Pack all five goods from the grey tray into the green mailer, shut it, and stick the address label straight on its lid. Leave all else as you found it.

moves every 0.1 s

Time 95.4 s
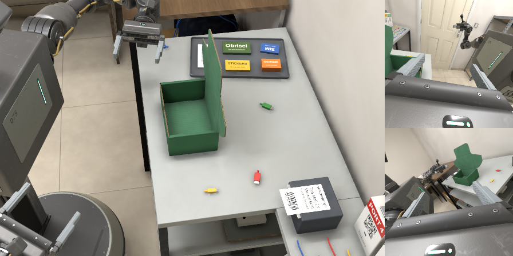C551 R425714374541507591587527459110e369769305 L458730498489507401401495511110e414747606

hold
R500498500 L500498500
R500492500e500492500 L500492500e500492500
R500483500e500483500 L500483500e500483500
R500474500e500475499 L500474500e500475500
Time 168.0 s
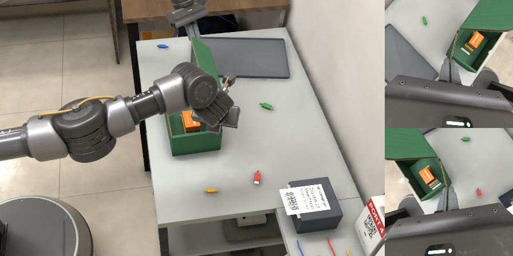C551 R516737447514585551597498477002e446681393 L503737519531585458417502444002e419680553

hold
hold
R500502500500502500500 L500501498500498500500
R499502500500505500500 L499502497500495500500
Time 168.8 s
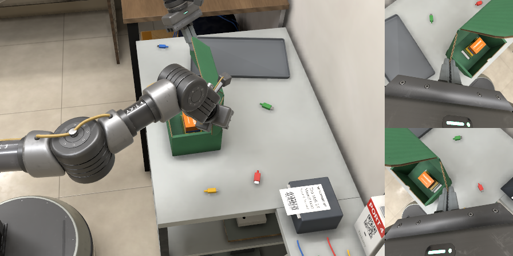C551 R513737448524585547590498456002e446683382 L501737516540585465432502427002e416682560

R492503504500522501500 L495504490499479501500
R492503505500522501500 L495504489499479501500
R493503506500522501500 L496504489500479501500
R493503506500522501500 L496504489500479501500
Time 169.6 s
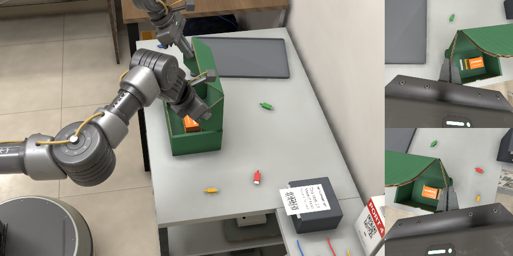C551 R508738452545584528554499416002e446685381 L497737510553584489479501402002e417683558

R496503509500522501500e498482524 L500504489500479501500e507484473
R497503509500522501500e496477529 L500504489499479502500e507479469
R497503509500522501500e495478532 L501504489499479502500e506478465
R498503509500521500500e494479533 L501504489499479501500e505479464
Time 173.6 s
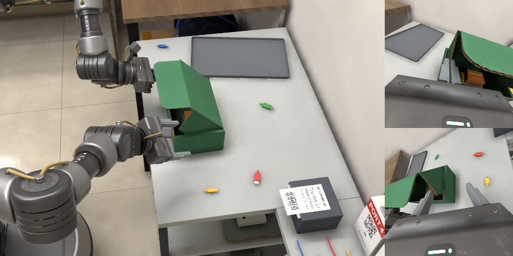C551 R492746439562559551536537414080e435676349 L486752502593531520522496403002e425681523

R516492503511493518500e496504490
R516493503511493518500e499505495
R516493503511493518500e502506500
R516493504511493517500
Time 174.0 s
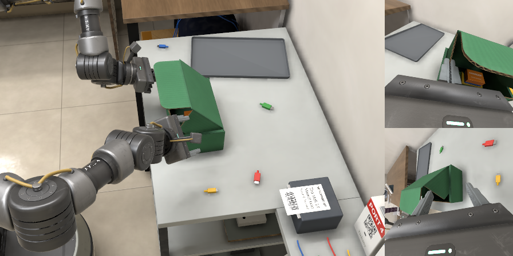C551 R498743440543563564532556424080e434678346 L486752502593531520522496403002e425680522

R515493505510493517500
R514493507510493517500
R510496512510493517500
R507499518511494518500
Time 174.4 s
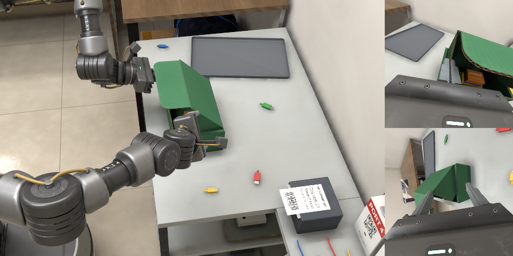C551 R503741443522561576524572435080e437682350 L486752502593531520522496403002e425680522

R503502524511494518500
R501502527511494517500
R500503528510493516500
R500503527510494515500
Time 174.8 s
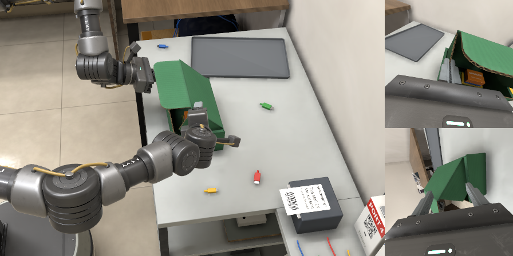C551 R504742453503553585511584447080e443690360 L486752502593531520522496403002e425680522

R501502522508495513500
R500502514506497509500
R500500508503498505500
hold
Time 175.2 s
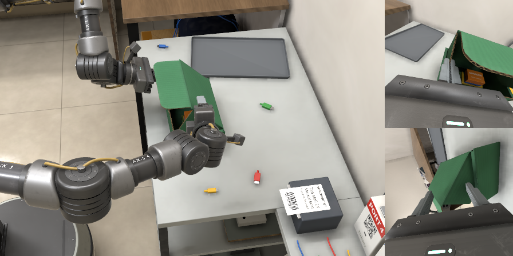C551 R504742458493547588503588453080e445696368 L486752502593531520522496403002e425680522

hold
hold
R502506502
R504511504500499500500 L500501500499500500515
R504516506
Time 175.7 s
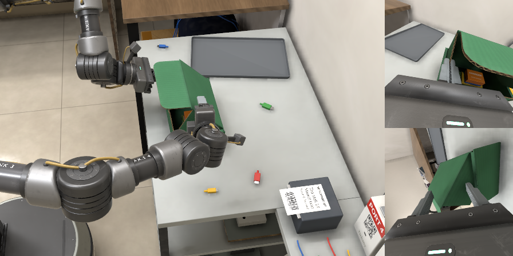C551 R504743458493547588503588453080e446697370 L486752502593531520522496403002e425681523

R502517505
R499517503
R498514501
L497498500502501501500
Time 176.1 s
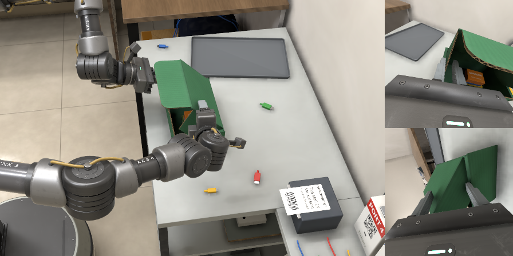C551 R505749460493546588504589454079e446701372 L486752502593531520522495403017e425681523

R499506501 L494496501504503501500e498490497
L486493502506506502500e495480490
L479491502507508502500e493473484
L477491502507508502500e492475478
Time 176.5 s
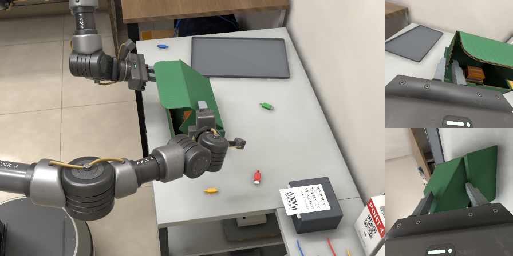C551 R505749460493546588504589454079e446701372 L481750502594532516516502401017e424675520

L481493503505506501500e493480478
L488495507503504501500e494481488
L494496512501504502483e493480507
L497494517500506504500e488472538
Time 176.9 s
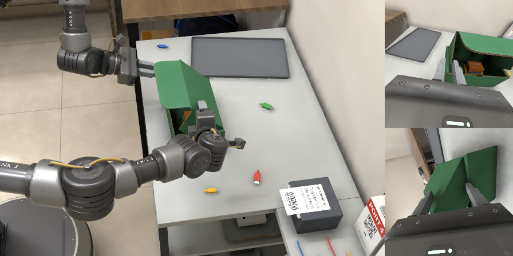C551 R505749460493546588504589454079e446701373 L476747504594533511509507401017e421667516

L497490518499508505500e482469568
L497485517499509505500e473470590
L497476509499512506500
L498467500499515507500e456483597
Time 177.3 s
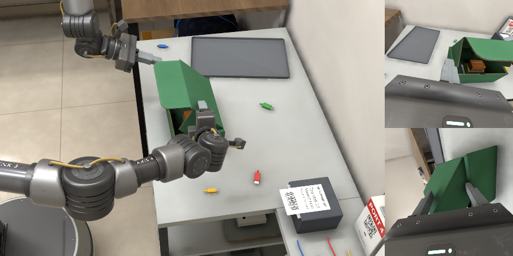C551 R505749460493546588504589454079e446701372 L474743511592539501498507400000e413656543

L499460488498518508500e456493586
L501460479498520508500e463504568
L504469466498520508500e480511541
L507484452499517507500e504519512
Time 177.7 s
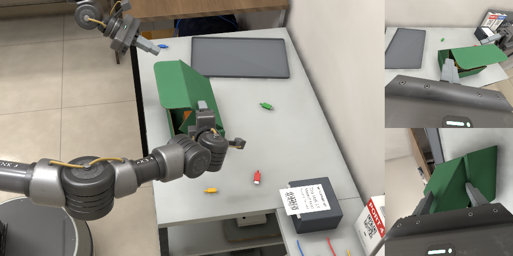C551 R505749460493546588504589454079e446701372 L474730506587547482478504403000e400655568

L509499443499514506500
L509507444499511505500
L507514456499508503500
L502523473
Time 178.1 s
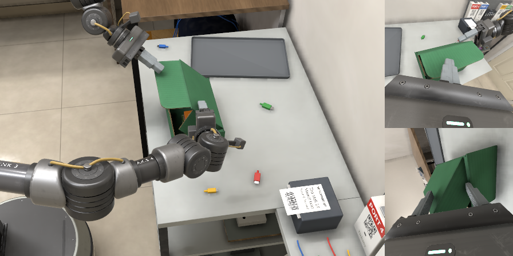C551 R505749460493546588504589454079e446701373 L477730484578553466460500408000e407661561

L502532488
L507534496e513525496
L513534500e512527497
L517533503
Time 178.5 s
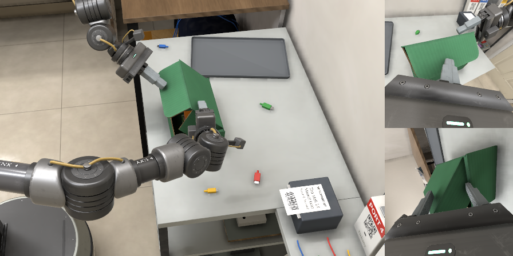C551 R505749460493547588504588454078e446701372 L479740481578553465459500409000e413670558

L517529504
L513523506
L508515505
L504509504
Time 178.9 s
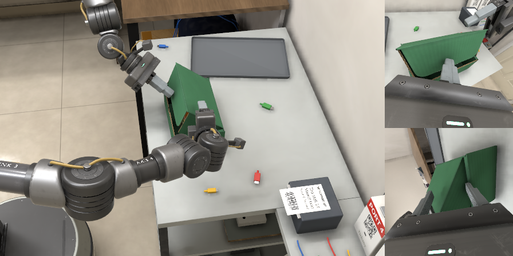C551 R505749460493547588504588454078e446701372 L484750482577553465459500409000e415678560

hold
hold
hold
R500505501497500501500 L502501503
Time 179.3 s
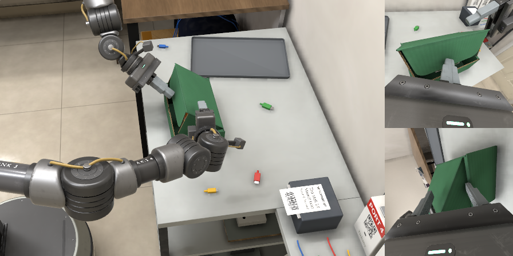C551 R505749460493547588505588454078e446701372 L484751482578552465459500409000e415679560

R499506502495500500500 L502502504500500501500
R499507504491500500500 L501503504
R499508506487500500500 L500504503
R499509507483500500500 L500506502
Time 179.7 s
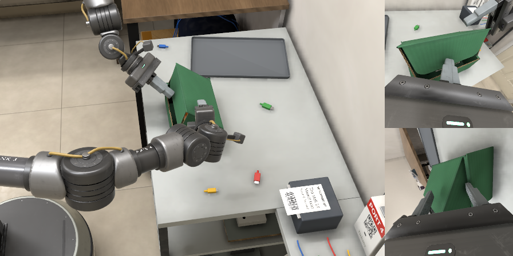C551 R505750461494557582505582443078e447697375 L484752483577553465458500409000e415680560

R499510507481500500500 L500507502
R499511507480500499500 L500508502
R500512507480500499500 L500508502
R500512506480500499500 L500509502
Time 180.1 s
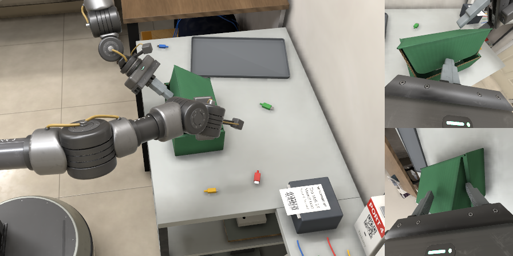C551 R504752463495573568507568427079e447687387 L483754483577553464458500409000e415681561

R500512506480500499500 L500508502
R500513505480500499500
R500513505481500499500 L501504501
R500513503482500499500
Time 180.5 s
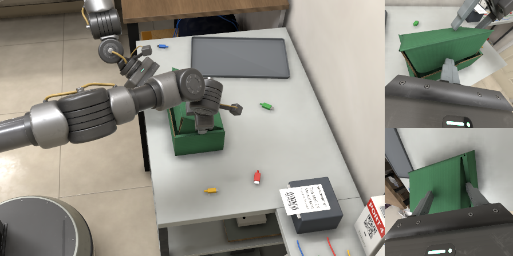C551 R504754465496588547507547412079e445682403 L482756483577553465458500409000e415683561

R500513502484500499500 L501499500
R500511502488500499500 L497496499
R500508502491500499500 L492494497
L486489496501502502500e497483498
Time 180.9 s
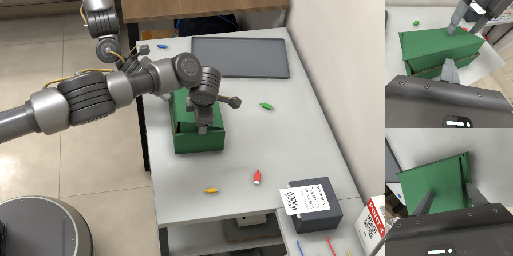C551 R504756466498594533508533406080e442682415 L481755483577553465459500409000e415682561

L485485496503505505500e494473498
L492479498506509508500
L500476499508512511500
L506475501509513512500
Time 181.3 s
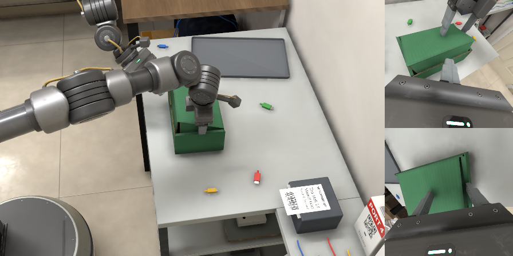C551 R504757466498595531508531405080e442682416 L478747482566564461448502415000e413671560

L509476502509513513500
L516485503508512512500
L523496505507511510500
L529506507505509508500
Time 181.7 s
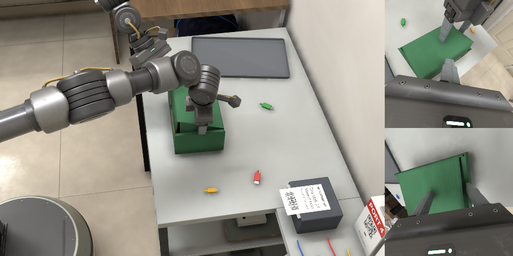C551 R504757466498595531508531405080e442682416 L483742483552575459437501423000e412664556

R500503501 L530511506504508507500
R500497501 L522515504503505505500
R500490500500500501460 L511518502502503503500
R501484496500500500460 L499521500
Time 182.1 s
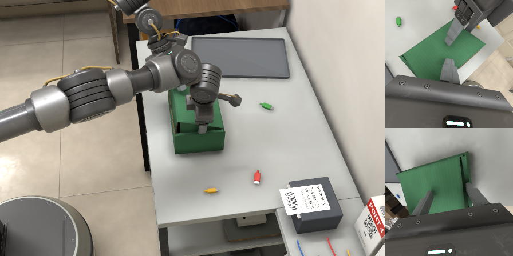C551 R504756466497595531508531405080e442681417 L491747484542581459430500428000e416668550

R502482490500501500460 L493522499501501500500e504509498
R505481479502504499460 L491522497e504508498
R509481468504507498470 L492522495
R514487462508512497500 L495518495
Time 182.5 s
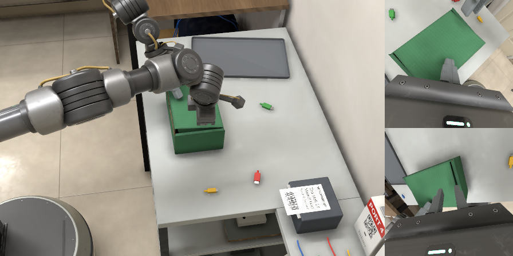C551 R507748457501594534503534406026e442675409 L489756484542581459430500429000e417671550

R515497462510515496500 L495516495
R516502464511518496500 L496513496
R516502465511518496500 L496511496
R517502466511518496500 L498506498
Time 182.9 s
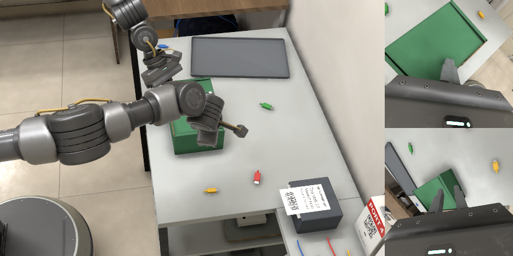C551 R513748444515588545484547413026e444675386 L487760482542581459430501429000e418674550

R517503465511518495500
R516504464510518495500 L499503499500500501500
R517503463511518495500
R517502464511518496500
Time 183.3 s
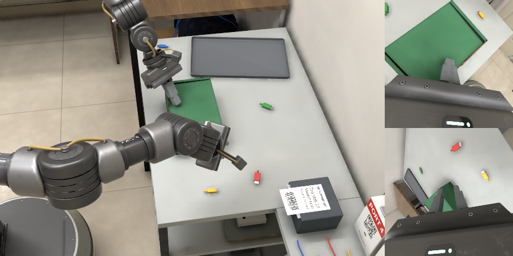C551 R518749432530581550470558424026e443680366 L487760482543581459430501428000e418675550

R517503464511518496500
R517503463511518496500
R517503463511517495500
R517503463511517495500
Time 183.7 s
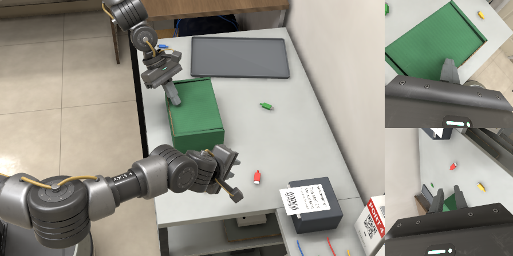C551 R526750416548570553457571444026e439687351 L487760482543581459430501428000e418675550

R517503463510518495500
R516503463511518496500
R517502463511518495500
R517506464511518495500
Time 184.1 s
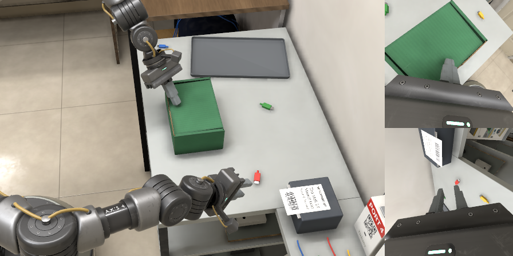C551 R532751402564560549451580466026e434694341 L487760482543581459430501428000e418675550

R516508469510518495500
R515514479510517496500
R514519488509515496500e499520499
R511518496507511497500
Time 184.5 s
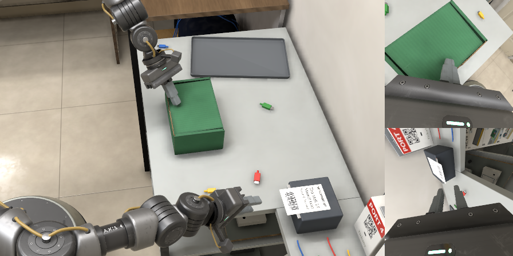C551 R538757395576550541450586487026e432702337 L487760482543581459430501428000e418675550

R507514500504508498500
R504507501502504499500
hold
R500501499
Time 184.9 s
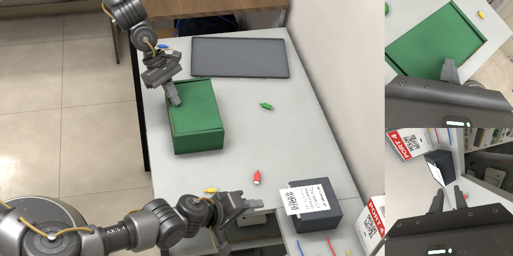C551 R539759395579548538451587492026e433705338 L487760482542581459430500428000e418675550

hold
hold
L498503499
L496503499 B503500500
L493503498 B506500500
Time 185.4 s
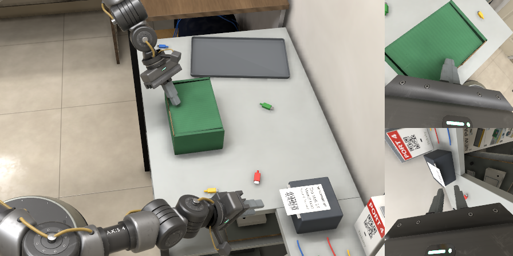C551 R539759395579548538451587492026e433705338 L487760482543581459430501428000e418675550

L491503498 B509500500
L489503498 B511500500
L487503498 B513500500
L485503498 B515500500
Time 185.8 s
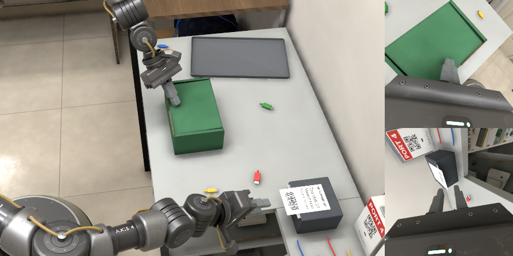C551 R544759396579548538451587492026e437705339 L487760482542581459430500429000e422674552

L485503498 B515500500
L485503497 B515500500
L486503498 B515500500
L487503498e498496502 B514500500
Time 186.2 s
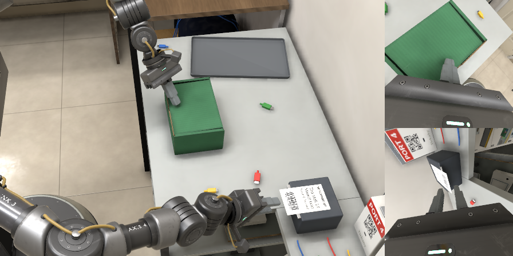C551 R549759396579548538451587492026e443705340 L487760482542581459430500429000e427672555

L489503498 B512500500
L492503499 B509500500
L494503499 B507500500
hold
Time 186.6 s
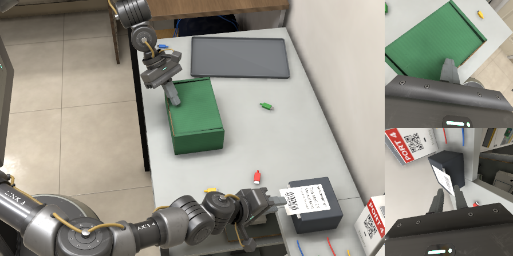C551 R554759397579548538451587492026e447705341 L487760482542581459430500429000e430671556

hold
hold
hold
hold
R502501501 L501501500
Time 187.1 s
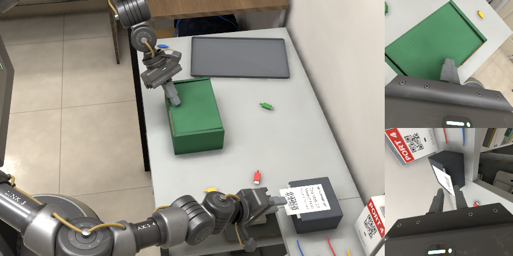C551 R554759397579548538451587492026e448705341 L487760482542581459430500429000e430671556

R505504503
R510507506
R515510508
R517510510
